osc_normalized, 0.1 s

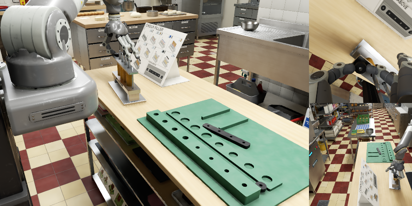R 498 606 1000, 1 -3 -100, 51 -86 3, 24, tips 0 -25 158, 30 103 173, 0 23 160, -30 95 176. Base. Camera -19 -650 1375, 46 78 -44, 86 -51 0

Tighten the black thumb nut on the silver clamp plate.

[0.004, 0.002, -0.002, 0.005, -0.003, 0.270, 0.64, 0.000, -0.008, 0.000, 0.000, 0.000, 0.000, 0.000, 0.006, 0.001, 0.000, 0.000, 0.000, 0.000, 0.000, 0.000]
